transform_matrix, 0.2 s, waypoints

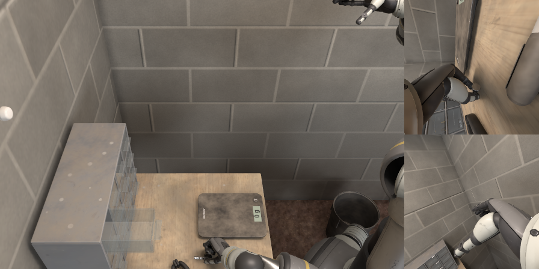R 417 -24 638, 41 85 -32, 90 -33 27, 81, tips 13 -10 103, 18 89 104, 3 90 105, -11 90 102, -24 88 86. L 418 474 11, 46 46 -76, -71 70 0, 0, tips 12 -29 105, 13 -47 106, 5 -37 62, -8 -34 56, -18 -32 50. Camera 51 864 1064, 50 -50 -70, -71 -71 0
right matrix: -0.126 0.903 0.412 0.417 0.396 -0.334 0.855 -0.024 0.909 0.271 -0.316 0.638; gripper: 0.081; thumb: 0.013 -0.010 0.103; index: 0.018 0.089 0.104; middle: 0.003 0.090 0.105; ring: -0.011 0.090 0.102; little: -0.024 0.088 0.086
left matrix: -0.537 -0.709 0.456 0.418 -0.539 0.705 0.461 0.474 -0.648 0.001 -0.761 0.011; gripper: 0.000; thumb: 0.012 -0.029 0.105; index: 0.013 -0.047 0.106; middle: 0.005 -0.037 0.062; ring: -0.008 -0.034 0.056; little: -0.018 -0.032 0.050

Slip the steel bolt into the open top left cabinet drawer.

right matrix: -0.127 0.903 0.411 0.417 0.396 -0.334 0.855 -0.023 0.909 0.271 -0.315 0.638
left matrix: -0.541 -0.710 0.451 0.416 -0.540 0.704 0.461 0.475 -0.645 0.006 -0.764 0.009; thumb: 0.014 -0.045 0.099; index: 0.016 -0.033 0.101; middle: 0.005 -0.037 0.060; ring: -0.008 -0.034 0.054; little: -0.017 -0.033 0.048
